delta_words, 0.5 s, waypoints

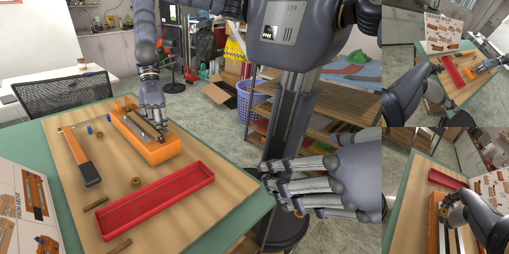R -106 343 561, 0 100 0, 21 0 -98, 18, tips 16 30 124, 24 63 125, 6 63 125, -10 42 56, -22 42 51. L 148 186 213, -19 57 80, 92 -18 34, 96, tips 15 12 123, 21 -106 124, 4 -106 125, -13 -107 122, -28 -104 102. Base. Camera 441, -2 54 84, 100 3 0

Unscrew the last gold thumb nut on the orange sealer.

R right 0 ccw 15 close 15t500515496i499494498m500495498r500500500l501499501 L near 1 B500500500
